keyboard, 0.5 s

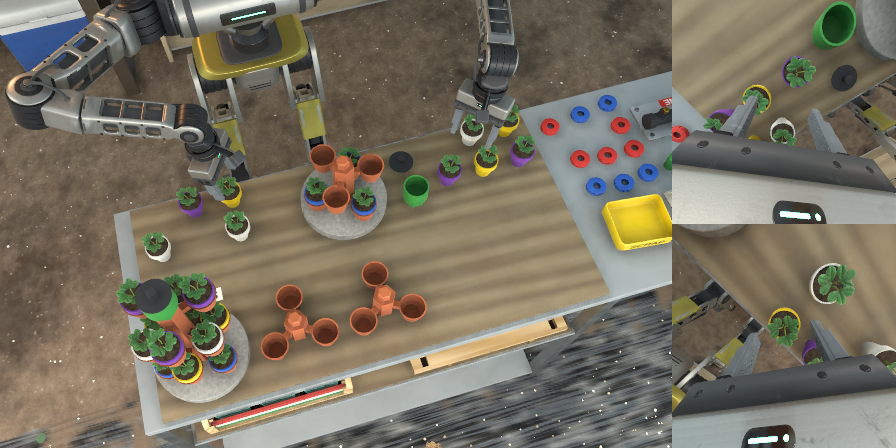R -280 1215 703, 13 99 -4, -25 0 -97, 72. L 267 1185 792, -11 98 -17, -86 -1 51, 72. Base. Camera 1325, -2 90 44, 100 3 0

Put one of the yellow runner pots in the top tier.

L> d37 f26 s10 i2 l2
